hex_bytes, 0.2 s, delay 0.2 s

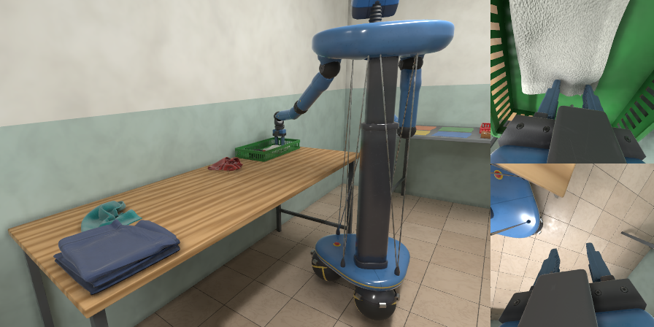R 886 415 2018, -3 99 15, 9 -15 98, 50. L 247 467 2280, 1 100 2, -80 0 59, 43. Base. Camera 505, -1 26 97, 100 5 0

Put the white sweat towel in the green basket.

800800800800800800780806802814800800800942800800800
